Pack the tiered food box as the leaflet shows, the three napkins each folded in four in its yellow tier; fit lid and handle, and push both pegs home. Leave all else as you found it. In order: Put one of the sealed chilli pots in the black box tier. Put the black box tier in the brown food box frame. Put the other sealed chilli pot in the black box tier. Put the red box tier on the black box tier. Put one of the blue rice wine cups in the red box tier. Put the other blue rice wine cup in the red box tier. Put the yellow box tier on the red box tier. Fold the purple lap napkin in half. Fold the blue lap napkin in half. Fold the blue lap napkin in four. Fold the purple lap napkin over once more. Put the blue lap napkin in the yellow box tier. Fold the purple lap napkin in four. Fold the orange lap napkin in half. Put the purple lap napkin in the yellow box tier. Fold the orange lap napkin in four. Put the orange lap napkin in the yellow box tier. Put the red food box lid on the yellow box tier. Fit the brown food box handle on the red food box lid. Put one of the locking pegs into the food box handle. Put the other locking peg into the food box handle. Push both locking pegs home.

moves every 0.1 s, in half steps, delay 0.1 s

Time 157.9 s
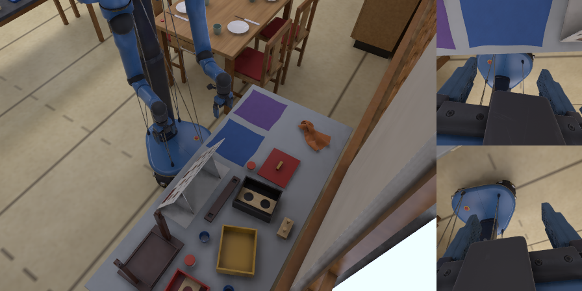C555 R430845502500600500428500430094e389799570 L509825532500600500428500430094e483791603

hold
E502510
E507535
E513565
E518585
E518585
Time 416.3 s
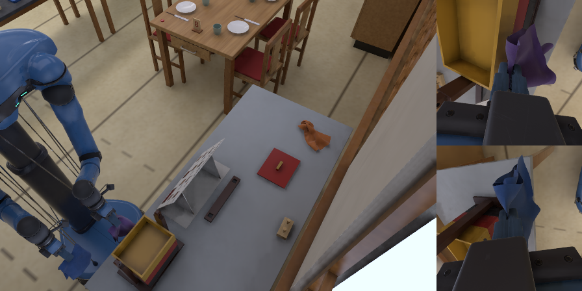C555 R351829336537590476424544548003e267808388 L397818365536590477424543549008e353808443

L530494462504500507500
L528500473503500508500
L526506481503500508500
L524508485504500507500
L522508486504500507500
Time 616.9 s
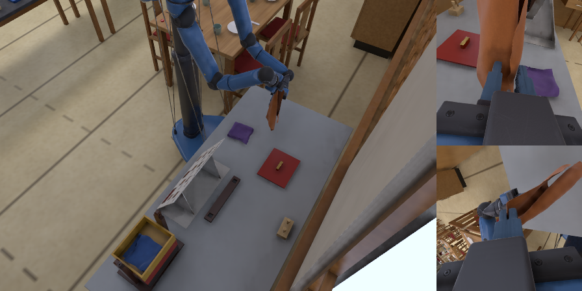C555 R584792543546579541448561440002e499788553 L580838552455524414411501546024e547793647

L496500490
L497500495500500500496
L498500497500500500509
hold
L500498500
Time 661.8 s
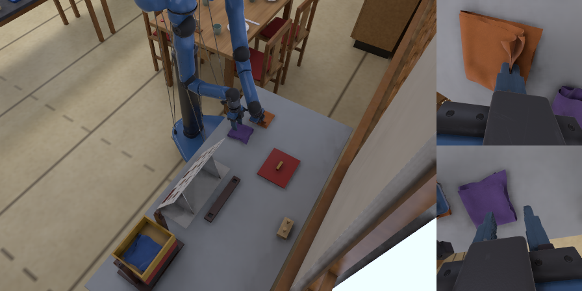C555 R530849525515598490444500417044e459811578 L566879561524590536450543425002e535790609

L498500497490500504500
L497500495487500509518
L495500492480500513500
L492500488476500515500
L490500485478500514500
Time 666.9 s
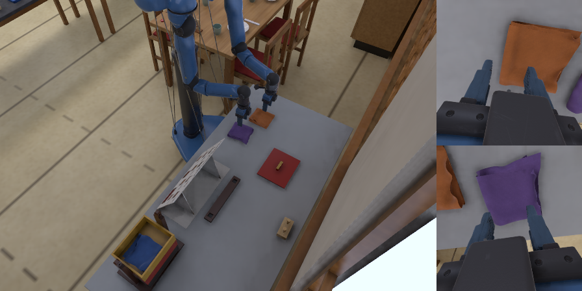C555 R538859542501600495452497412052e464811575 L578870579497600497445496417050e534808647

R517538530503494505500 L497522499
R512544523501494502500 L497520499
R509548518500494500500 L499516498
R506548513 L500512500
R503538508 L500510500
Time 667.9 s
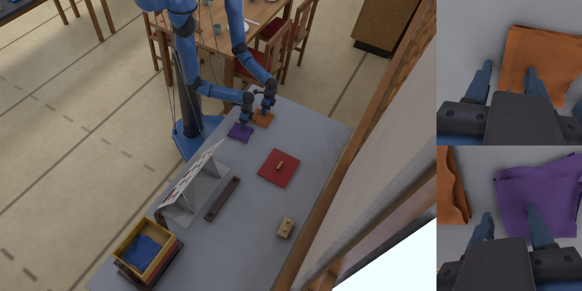C555 R542878550498600497457496410052e467811574 L578879579498600497445496416050e535808646

R500512500 L500506500
R500508500 L500506500
hold
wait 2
R498500501
hold
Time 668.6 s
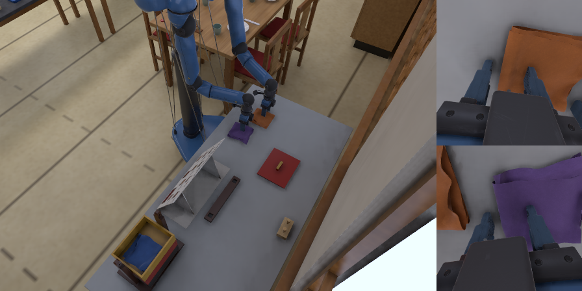C555 R543881550498600497457496410052e468811574 L578881579498600497445496416050e535808646

hold
R501500502
hold
hold
hold
L500502500
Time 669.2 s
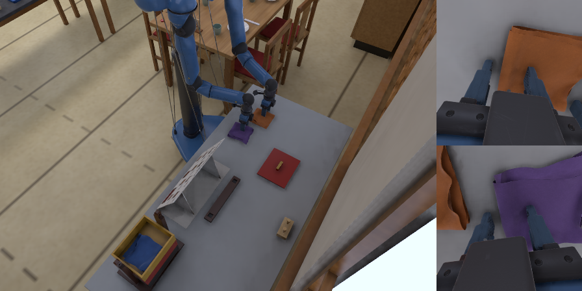C555 R543881550498600497457496410052e468811574 L578881579498600497445496416050e535808646

R500502500 L500504500
L500504500
R500502500 L500504500
R500502500 L500506500
R500502500
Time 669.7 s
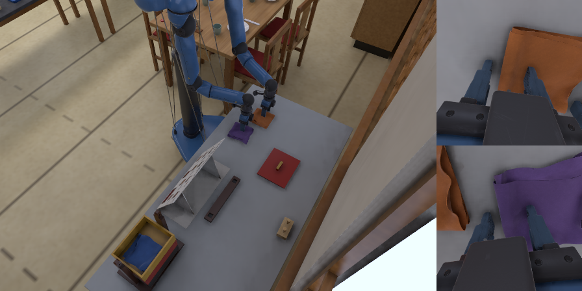C555 R542882550498600497457496410052e468811574 L578882579498600497445496416050e535808645

R500504500
hold
R499504498500498500495 L499506498500500500496
R497504495 L498506497
R496504493500500500489 L497504495500500500490
R497504492 L496504493
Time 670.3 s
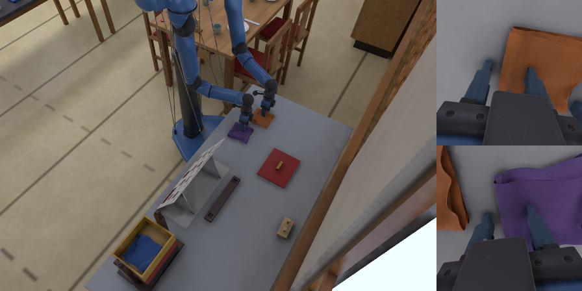C555 R542882550499600497458496409052e468811574 L578882579498600497445496416050e535808645

R496504490499500503488 L496504493500500500487
R496504493 L494504494
R497504495500500500494 L495506496500500500493
R497504495 L497506495
R497504495500500500494 L498506497501500502494
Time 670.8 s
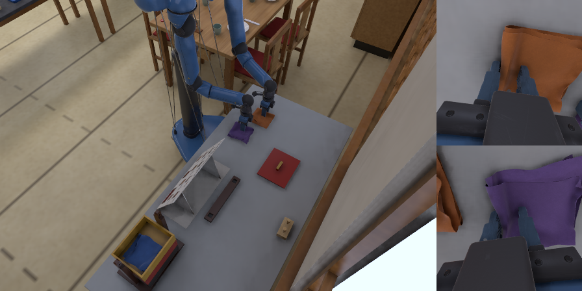C555 R542882548498600496457495410029e468811574 L577882577498600496445496416028e535808645

R496506493 L497506495
R496506493500500500493 L495506496502500499494
R496506493 L495506496
R496506493501500502495 L495506496500500500493
R495504492 L497508495
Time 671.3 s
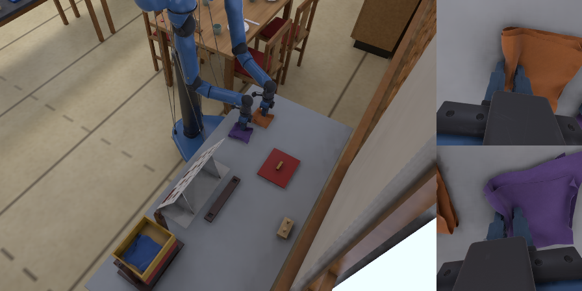C555 R541882546498600496458495410012e467811574 L576882576498600497445496416012e535807644

R497506492500500500496 L497508495501500502495
R497506492 L494506494
R496506493 L494508494
R496506493 L496508493
R496506493
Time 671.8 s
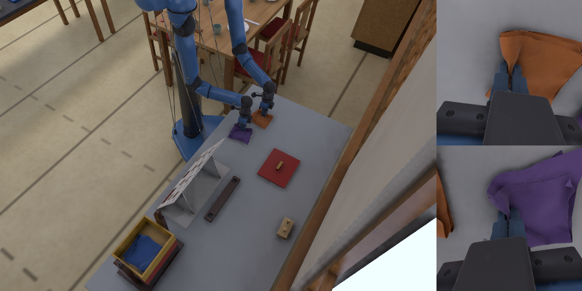C555 R540882545498600496458495410007e467811574 L575882574498600497445496416008e536807643

L497506499
L497506499
hold
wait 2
R499504498
R499500498 L500504500
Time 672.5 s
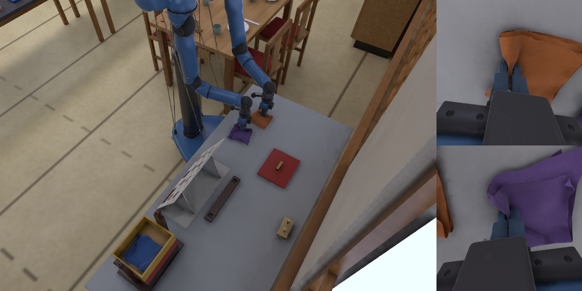C555 R540882544498600496458495410006e467811574 L575882574498600497445496416008e535807643

R498498497501500502495 L497500499
R498494497 L497496499
R501490497 L499492498
R499486498 L499486498
R498480497502502499500 L496480498501500497500
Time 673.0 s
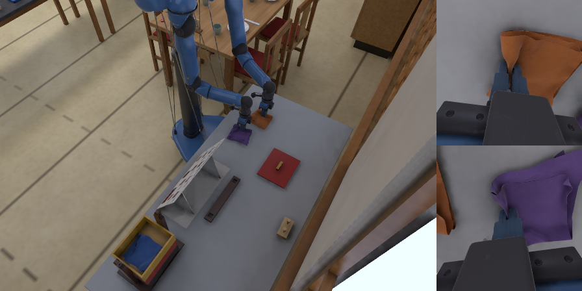C555 R540879544497600496458496410003e467811574 L575880573497600497445496416008e535807643

R496474493 L495476496
R495474492502500499500 L496474493502500499500
R496474490502500499500 L496472493
R496472490502500499500 L496472493502502499500
R496472493503500498500 L496472493502502499500
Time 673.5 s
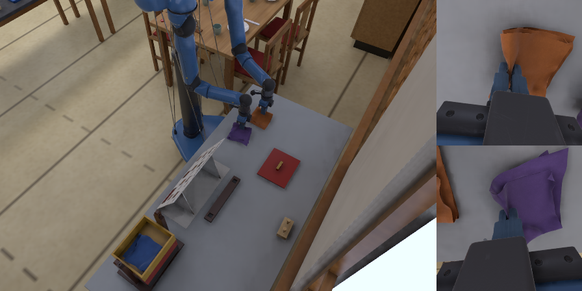C555 R539873542499600498457498410003e466811574 L573873572499600498445498416008e535807643

R496472493 L497472495502500499500
R495472492502502499500 L497472495501500497500
R496472490501502497500 L498470497501500497500
R496470490498502497500 L496470498501500497500
R496468490498502497500 L497468499500500496500
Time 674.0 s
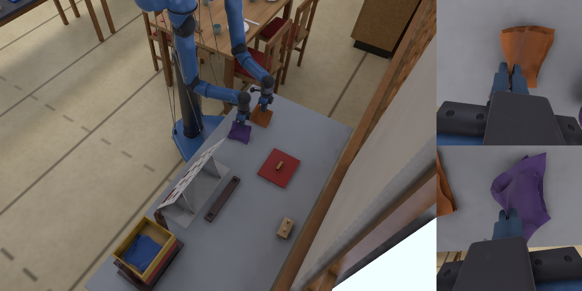C555 R537865539501600499456500410003e465811574 L573865571501600499445500417008e534807642

R495466492498502494500 L498466501498500494500
R496466493497504492500 L498466501497500495500
R497464492495504492500 L498464504497500495500
R496464490495504492500 L500464504496500493500
R496464490495504492500 L499464503496500493500
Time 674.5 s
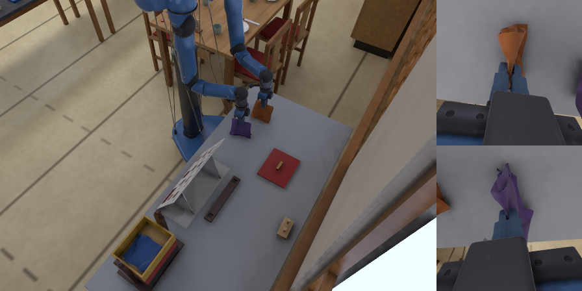C555 R536855537508600496453500412003e462811575 L572855571506600496445500417008e533808644

R496466490496504493500 L499466503497500495500
R497470492496504493500 L499470503497500495500
R498476494497502495500 L499478503497500495500
R500482496498502497500 L498484501
L500490500
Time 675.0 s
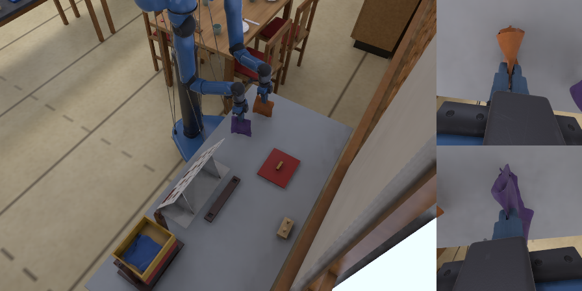C555 R536847535514599492451499413003e460811577 L572847572512599493445500417008e531808646

R499498498
hold
hold
hold
hold
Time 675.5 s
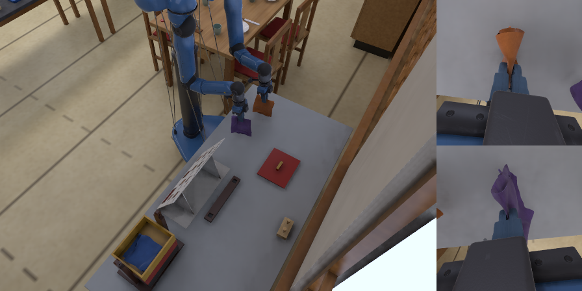C555 R536846534514599491450499413003e460811577 L572847572511599493445500417008e531808646

hold
hold
hold
hold
hold
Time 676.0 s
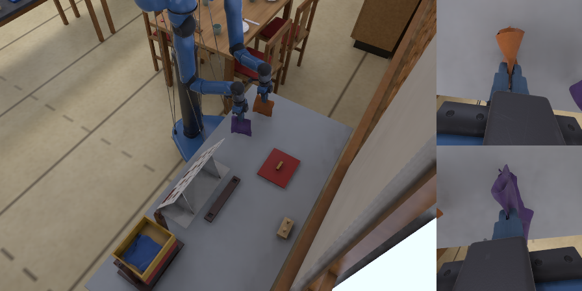C555 R536846534514599491450499413003e460811577 L572847572511599493445500417008e531808646

hold
hold
hold
hold
R500496500501504497500 L499496503497496499500
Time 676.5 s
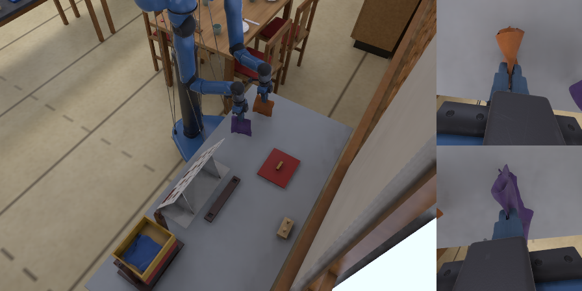C555 R536846534514599491450499413003e460811577 L572847572512599493445500417008e531808646

R499494498502510496500 L502494506496490500500
R498490497502516496500 L502490511496486500500
R497488495504518495500 L502488511494482499500
R496486493504520495500 L503488512493478500500
R497486492503524493500 L504486514491478501500
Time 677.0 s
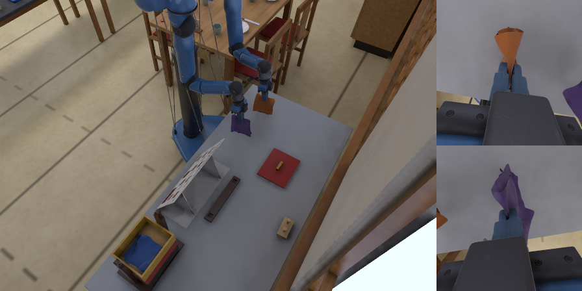C555 R535844533517598492440504420003e460811577 L573844574513599490456496410008e530809648

R497486492505524492500 L504484514491478501500
R497486492505524492500 L504486514493476500500
R497484492505524492500 L504486514493476500500
R497484492505524492500 L504484514491476501500
R495484492506526494500 L504484514491476501500
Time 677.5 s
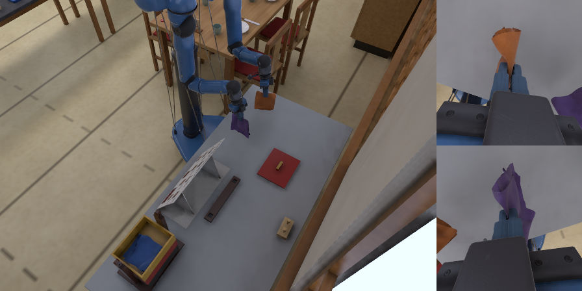C555 R534840531522597491422512438003e459811578 L574840578515598484479488403008e528810653

R495486492506526494500 L504486514494476502500
R497486492505524492500 L504486514493478500500
R499484491505524492500 L504486514493478500500
R497484492505524492500 L504484514491476501500
R497484492503524493500 L504484514491476501500
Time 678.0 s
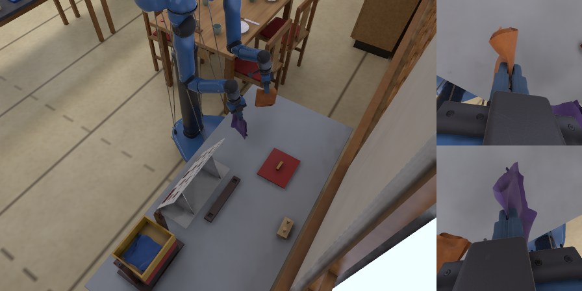C555 R533836529527596490411521459003e459811578 L575836582518596481502480402008e527811657

R496486490503524493500 L504486514493476500500
R496486490506524494500 L505486516493476500500
R496484493506524494500 L505486516491476501500
R497484492505524492500 L504484514491478501500
R496486490505524492500 L504484514493478500495
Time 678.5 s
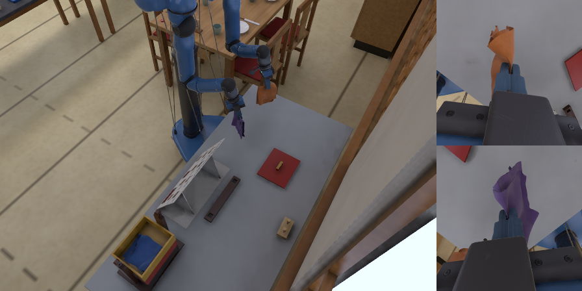C555 R532831526530595488406528482003e459811578 L577832586522595477524472407004e525811660

R496486490505524492500 L505486516493476500500
R496484493505524492500 L505486516493476500500
R496484493505526492500 L504484514493476500500
R496488493504520495500 L504486510494482502500
L502494506496492500500
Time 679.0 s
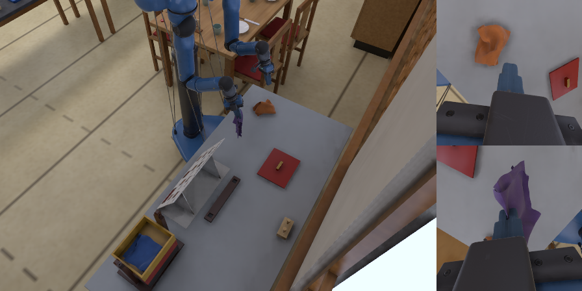C555 R531828524533593484406534503003e458811579 L578828590527593477542467416000e524811662

R501500497500502500500
R502500499
hold
hold
hold
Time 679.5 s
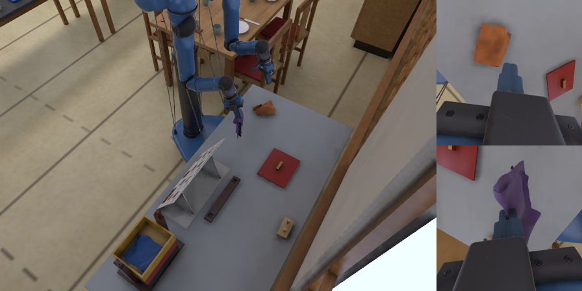C555 R531828524533593484406534505003e458811579 L578828590527593476544466417000e523811663

hold
hold
hold
hold
hold
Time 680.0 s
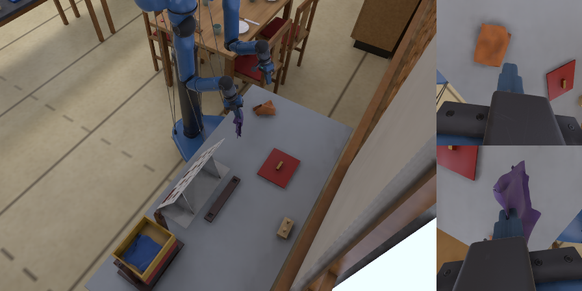C555 R531828524533593484406534505003e458811579 L578828590527593476544466417000e523811663

L501498502
R501498502502504499500 L504498510502502499500
R502496503502508499500 L507498519503506498510
R504494507501510497500 L511498529503512498507
R505492508502512496500 L513496535505514497510
R505490508504514495500 L517496541507516496500
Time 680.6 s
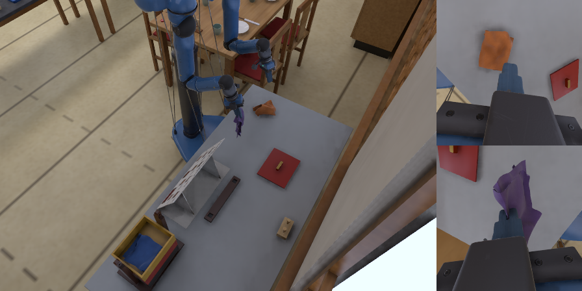C555 R532826525534593483408536512003e458811579 L581827596527593476536467413010e522811665

R505490508504516495500 L517498546507516496503
R506490510504516495500 L517496546507516496500
R506490510504516495500 L519494545508518495513
R506490510502516496500 L519496545508518495500
R508490509502516496500 L517496546508518495517
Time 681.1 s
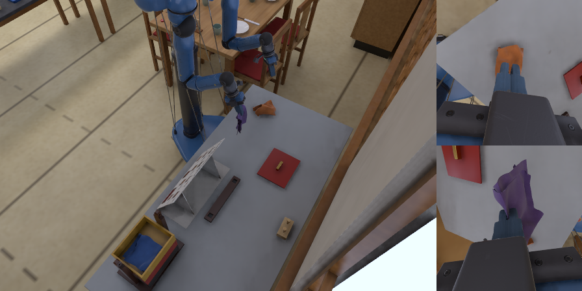C555 R534824527535592481412539526003e458811579 L585826607527594478521472406006e519811668

R508490509503516493500 L517496546508518495500
R506490510503516493500 L520496546508516495504
R506490510504516495500 L520496546508516497500
R505490508504516495500 L517496546508518497503
R505490508502514496500 L517496541508516495500
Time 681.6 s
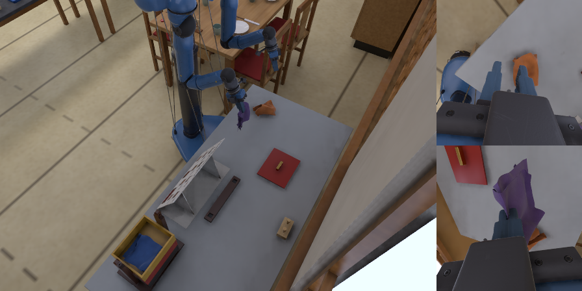C555 R536821530537590478419543540003e457811579 L591825620527594480504478403028e517811669

R505492508502512496500 L515498535507514496500
R506492506502510496500 L512498530505510497500
R502494503503508498500 L510496522503508498500
R501498502502506499500 L505498511
L502500503502500499503
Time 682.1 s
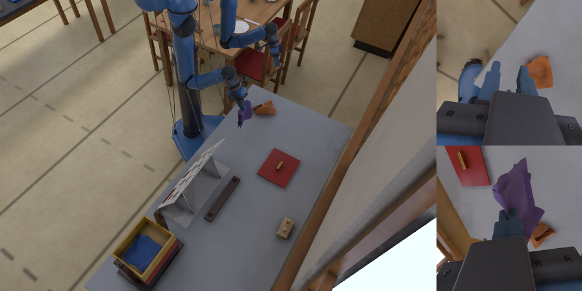C555 R537819531537590476425544549003e458811578 L594824628528594481492482402028e516811668

L500500500
hold
hold
hold
hold
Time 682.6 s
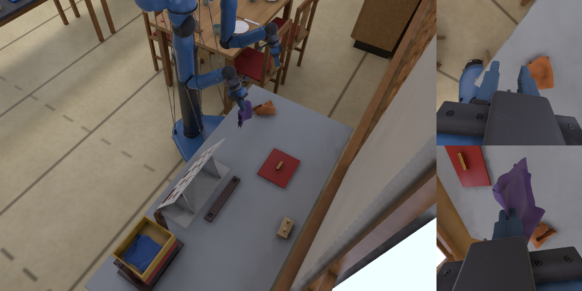C555 R537820531537590476425544549003e458811578 L594824628529594481492483402031e516811668

hold
hold
R500498500
hold
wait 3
B498498500
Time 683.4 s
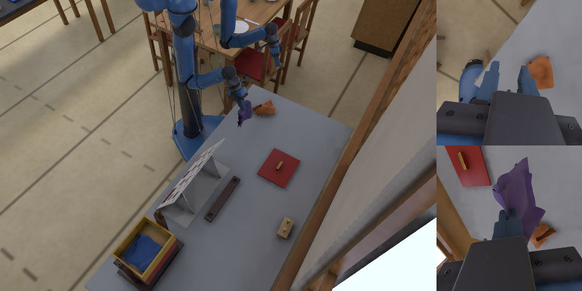C555 R537819531537590476425544549003e458811578 L594824628529594481492483402031e516811668

B494494500
B487487500
B480480499
B475474499
B471470500
